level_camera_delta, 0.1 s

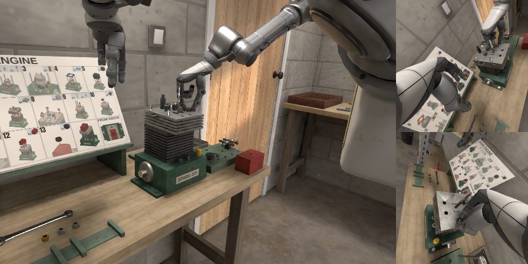R -17 167 813, 0 100 0, -99 0 -13, 1, tips 17 39 134, 17 65 135, 7 47 76, -11 44 68. L -186 70 608, 0 100 0, 20 0 -98, 66, tips 12 -10 134, 26 -92 135, 7 -92 135, -11 -44 71. Base. Camera 422, 2 29 96, 100 -6 0

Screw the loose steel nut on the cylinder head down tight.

R500500500500550500499t501510497i501493498m500500497r500500497 L501500501500500500501t500500500i500500500m500500500r500500500 B500500500
